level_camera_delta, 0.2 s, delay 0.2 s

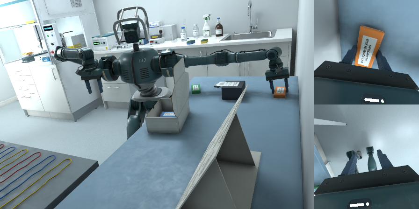R -410 388 1295, 0 100 -1, -97 0 24, 60. L 598 525 1253, 15 99 -8, -86 17 48, 57. Base. Camera 546, -6 37 93, 99 15 0

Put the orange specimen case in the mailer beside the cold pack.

L497462498500500500495 B500500500
